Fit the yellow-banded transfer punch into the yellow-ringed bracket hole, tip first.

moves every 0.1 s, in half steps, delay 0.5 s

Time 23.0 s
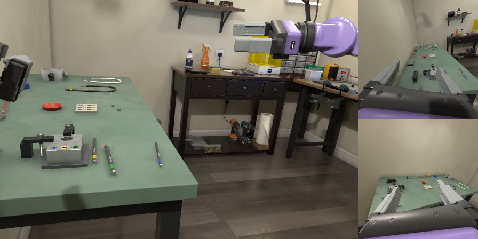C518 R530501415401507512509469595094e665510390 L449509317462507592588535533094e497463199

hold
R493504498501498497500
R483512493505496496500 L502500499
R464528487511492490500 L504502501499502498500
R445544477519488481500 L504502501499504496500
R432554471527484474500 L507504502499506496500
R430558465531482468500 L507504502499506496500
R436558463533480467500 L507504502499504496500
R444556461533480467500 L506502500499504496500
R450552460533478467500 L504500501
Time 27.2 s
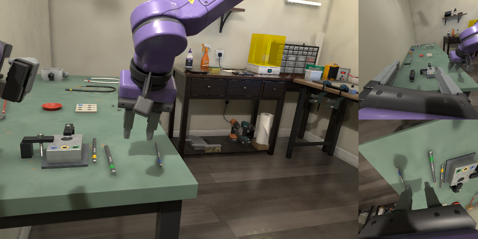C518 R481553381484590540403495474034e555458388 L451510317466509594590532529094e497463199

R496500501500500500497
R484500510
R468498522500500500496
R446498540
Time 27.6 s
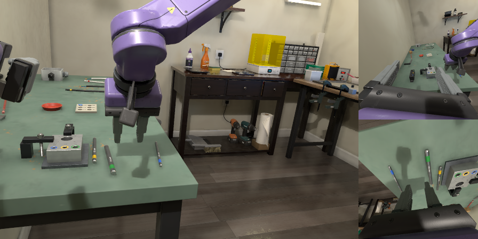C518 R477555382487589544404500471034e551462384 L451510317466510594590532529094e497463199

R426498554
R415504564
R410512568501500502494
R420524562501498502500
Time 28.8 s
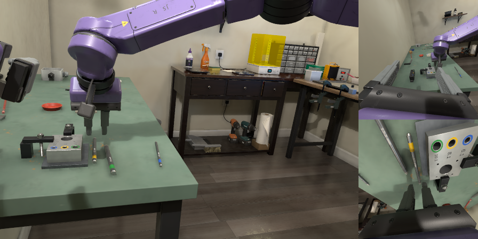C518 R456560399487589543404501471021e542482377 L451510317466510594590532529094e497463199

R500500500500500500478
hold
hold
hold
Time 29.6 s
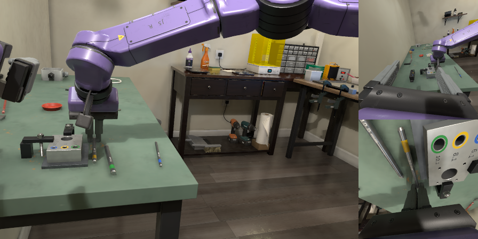C518 R454564400487589544404500471007e541487375 L451510317466509594590532529094e497463199

R504474501
R509468501
R512466504
R511472502
R509480501
R505490502
hold
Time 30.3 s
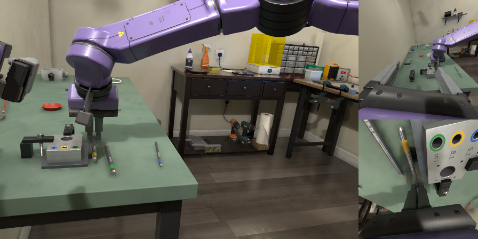C518 R454562400487589544404500470007e541485376 L451510317466509594590532529094e497463199

hold
hold
R511498502
R525498506
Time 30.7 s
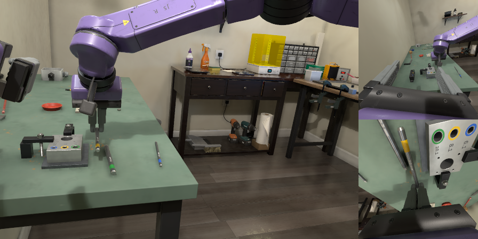C518 R456558400486589544404500470007e542480378 L451510317466509594590532529094e497463199

R548498515
R566502519
R571514521
R566526519
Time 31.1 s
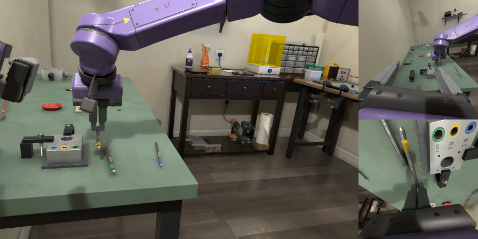C518 R456557401487589544404500471007e543480379 L451510317466509594590532529094e497463199

R548536515
R529536509
R512528504
R504520501500500500516
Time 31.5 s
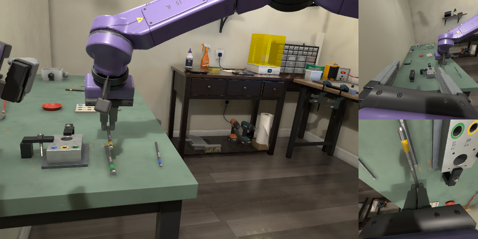C518 R463557403486589544405500470007e546475384 L451510317466509594590532529094e497463199

hold
hold
hold
hold
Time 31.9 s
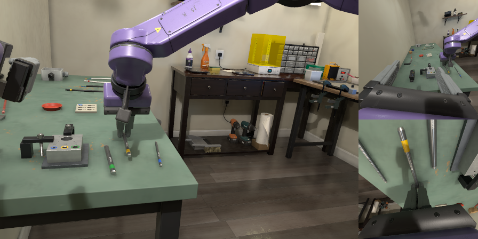C518 R471562405487589544404500470007e551472390 L451510317466509594590532529094e497463199

hold
R504496492
R506494481
R513492464503500501500
R517494447504500501500
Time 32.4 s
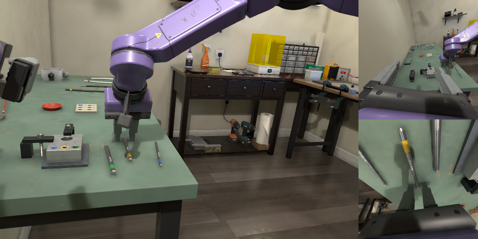C518 R471564405486589544404500470023e550473390 L451510317466509594590532529094e497463199

R520496436507500502500
R521498433
R519502440505500502500
R515504452
R512506468
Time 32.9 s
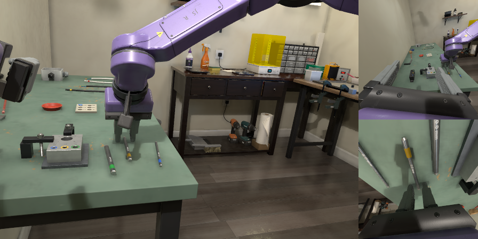C518 R472564402486589544405500470023e550472390 L451510317466509594590532529094e497463199

R508506480502500499500
hold
hold
hold
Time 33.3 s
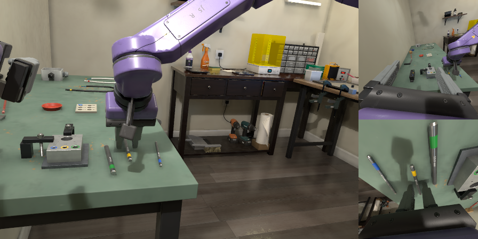C518 R475563392485587547405500470023e549468387 L451510317466509594590532529094e497463199

R500500500500500500477
hold
hold
hold
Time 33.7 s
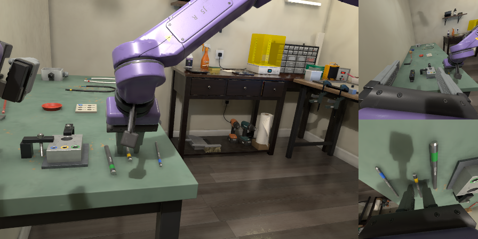C518 R476564388485586548405500470023e549468385 L451510317466509594590532529094e497463199

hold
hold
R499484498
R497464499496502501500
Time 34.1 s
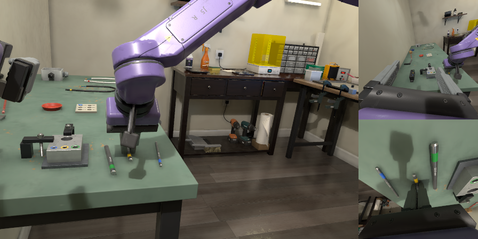C518 R476564388485586548405500470007e549468385 L451510317466509594590532529094e497463199

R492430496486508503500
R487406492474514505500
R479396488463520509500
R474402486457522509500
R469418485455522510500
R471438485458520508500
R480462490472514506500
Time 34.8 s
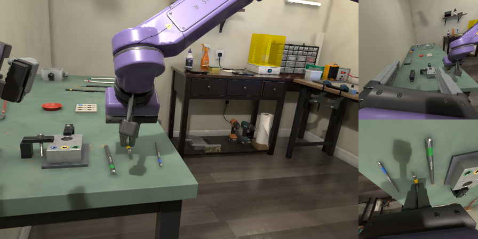C518 R475558388485588545404498472008e550465386 L450510317466509594590532529094e497463199

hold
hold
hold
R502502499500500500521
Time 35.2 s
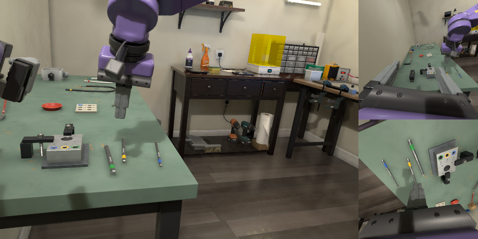C518 R471543386485595527402489485000e555461391 L451510317466509594590532529094e497463199

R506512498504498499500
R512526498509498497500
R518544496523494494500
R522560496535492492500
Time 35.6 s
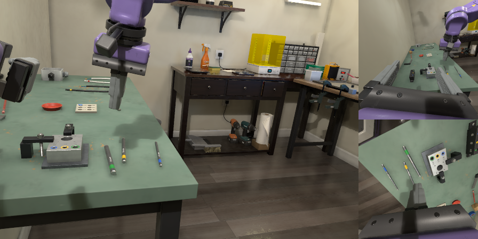C518 R469540385484597518401486491000e556462393 L451510317466509594590532529094e497463199

R521568499543490489500
R518570504545490488500
R513572506536492489500
R509572507527494493500
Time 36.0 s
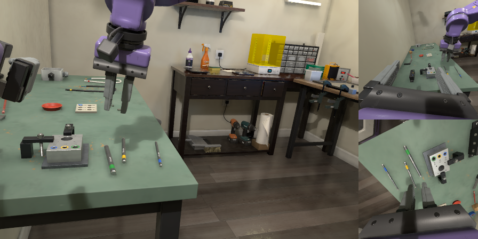C518 R470542385485597521401487490021e556462393 L451510317466509594590532529094e497463199

R504566505516496497500
R501552504
R501536504
R501520502
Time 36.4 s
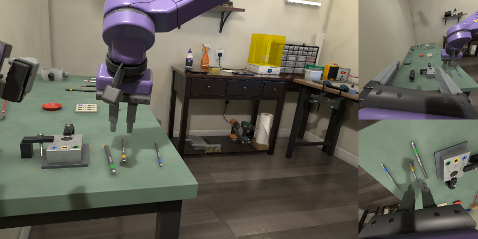C518 R473552385489591540402496483021e551463386 L451510317466509594590532529094e497463199

R501510502
hold
hold
R500500500500500500479
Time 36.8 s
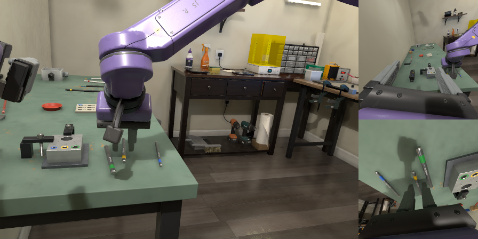C518 R474562386490587549402500480021e547468382 L451510317466509594590532529094e497463199

hold
hold
hold
hold
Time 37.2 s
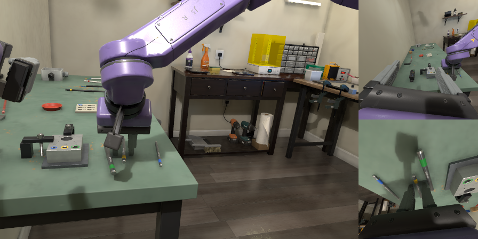C518 R474564386490587549402500480021e546470381 L451510317466509594590532529094e497463199

hold
R500484500
R499466498498502501500
R492432496489506504500
R487406494475512507500
R480396490465516508500
R477402489457520511500
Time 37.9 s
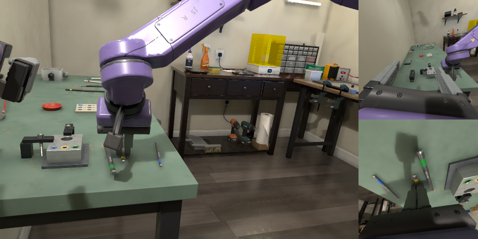C518 R474564386490587549402500480007e546470381 L451510317466509594590532529094e497463199

R473416489455522512500
R470430487453522512500
R469440485453522512500
R469450484454520514500
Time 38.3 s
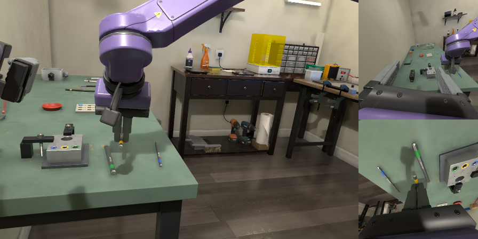C518 R473554385489590543401496484007e548466383 L451510317466509594590532529094e497463199

R469458485456522514500
R469464485456522514500
R471468485454522514500
R471474485454522514500
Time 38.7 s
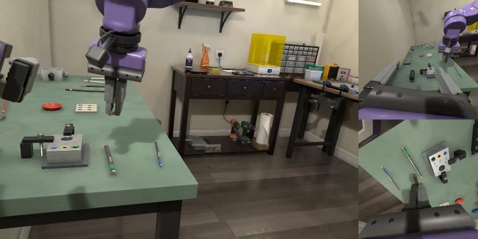C518 R469541383488597522401488497006e553463389 L451510317466509594590532529094e497463199

R473478484454520514500
R474482486453520512500
R474484486453520512500
R476488485453522512500
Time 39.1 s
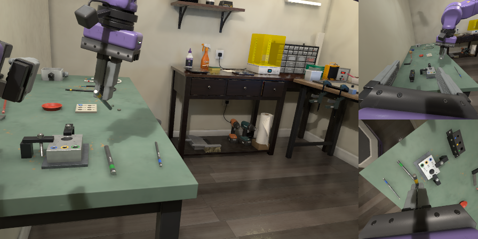C518 R464534381482598500402482513006e555465393 L451510317466509594590532529094e497463199

R476492485456522514500
R478494487456522514500
R478496487454522514500
R478498487453522512500
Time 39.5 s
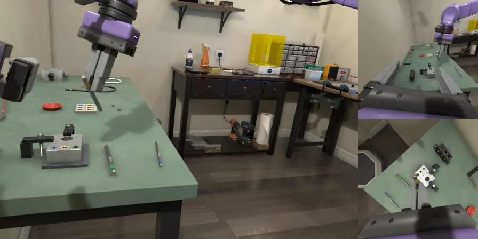C518 R460531378474594478406480528006e557470397 L451510317466509594590532529094e497463199

R481502488453522512500
R481506488453522512500
R483510489454522514500
R485514488456522514500
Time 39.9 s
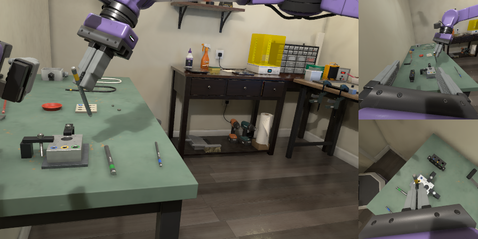C518 R456530376464584460412483544006e559476401 L451510317466509594590532529094e497463199

R487520492458520513500
R488524491464518511500
R492526494475512507500
R496522495487506505500
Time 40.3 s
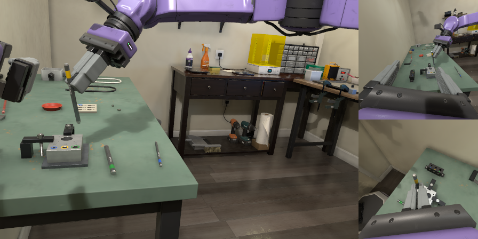C518 R453530374453569446419490557006e562484405 L451510317466509594590532529094e497463199

R499514498
hold
hold
hold
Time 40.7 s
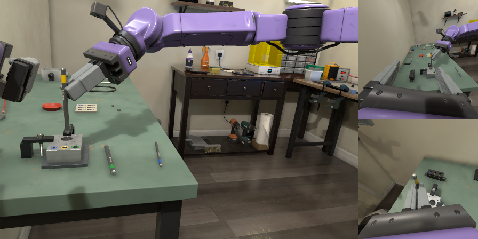C518 R450533372443553438426498567006e565493407 L451510317466509594590532529094e497463199

hold
R500504500500500500504
R499506498
R499508498503500501500
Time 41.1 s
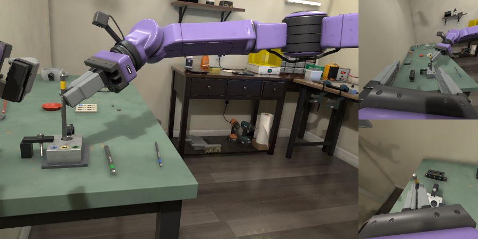C518 R450536372441550437427500568006e566497408 L451510317466509594590532529094e497463199

R500508500
R500510500
R500510500
R500508500
R500506500
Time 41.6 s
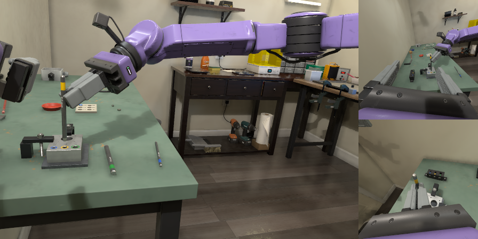C518 R450536372441550437427500568007e566498407 L451510317466509594590532529094e497463199

R500504500
hold
hold
hold
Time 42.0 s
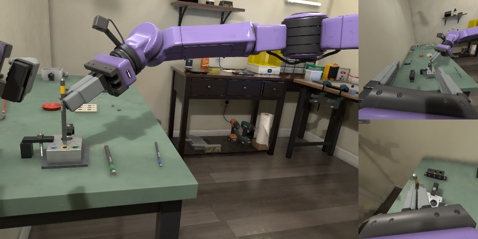C518 R450538372441550437427499568007e566498407 L451510317466509594590532529094e497463199

R500504500
R500508500
R500510500
R500510500
R500510500
R500510500
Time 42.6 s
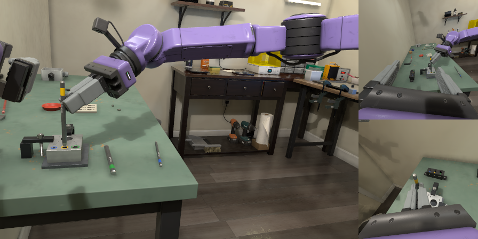C518 R450539372441550437427499568007e566499407 L451510317466509594590532529094e497463199

R500512500
R500514500
R500518500
R502518499
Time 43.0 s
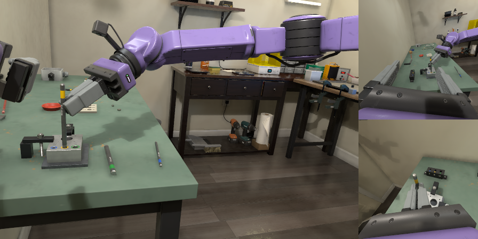C518 R450540372441550437427499568007e565499407 L451510317466509594590532529094e497463199

R502516499
R500514500
R500512500
hold
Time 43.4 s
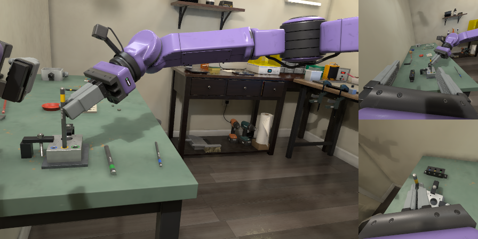C518 R450542372441551437427499568007e565500406 L451510317466509594590532529094e497463199

hold
hold
R502502499500500500521
hold
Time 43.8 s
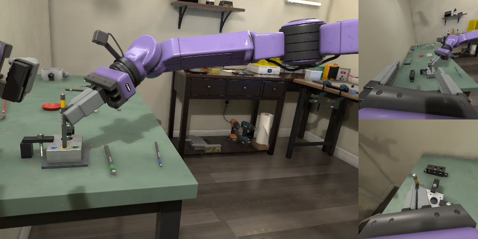C518 R450544372441550437427499568007e565502406 L451510317466509594590532529094e497463199

hold
hold
R501498502500500500510
R505494507
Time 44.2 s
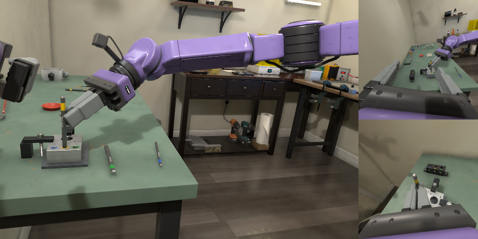C518 R450545372441550437427499568007e565502406 L451510317466509594590532529094e497463199

R511488513500500500514
R524476525e525476523
R537462538500500500514e535470532
R546448547e548466538
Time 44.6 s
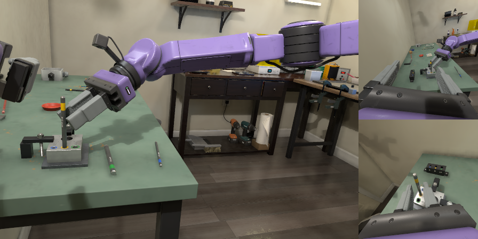C518 R450546372441550437427499568028e565502406 L451510317466509594590532529094e497463199

R551438554500500500514
R552432556
R550430552499500498514
R541438543
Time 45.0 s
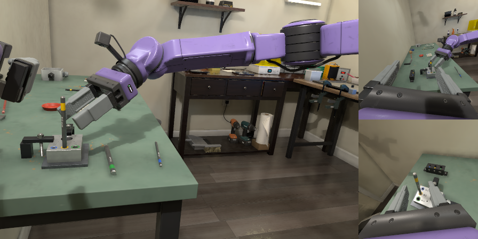C518 R451544373441550437427499568052e567501407 L451510317466509594590532529094e497463199

R530452532
R519472519
hold
R503494503
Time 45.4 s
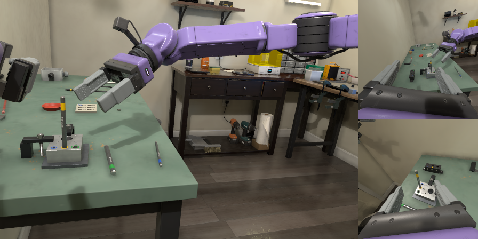C518 R459536381440550438427498568080e575496413 L451510317467509594590532529094e497463199

hold
hold
hold
hold
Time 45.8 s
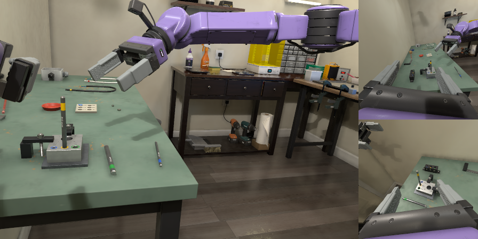C518 R464527387440551438427499569094e580492416 L451510317466509594590532529094e497463199

hold
hold
hold
hold
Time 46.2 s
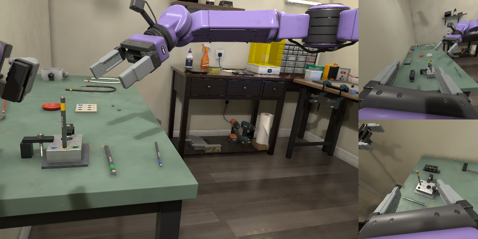C518 R465527388441551437427499568094e581492417 L451510317466509594590532529094e497463199

hold
hold
hold
hold
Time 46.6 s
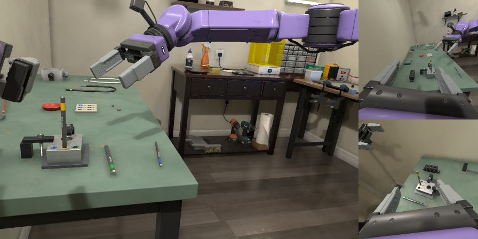C518 R465526388441551437427499568094e581492417 L451510317466509594590532529094e497463199

hold
hold
hold
hold
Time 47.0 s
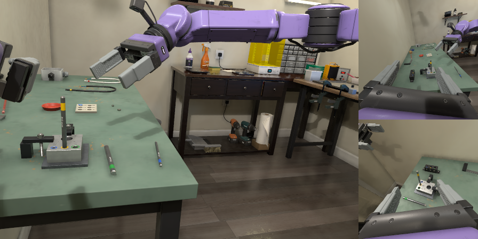C518 R465527388441551437427499568094e581492417 L451510317466509594590532529094e497463199

done
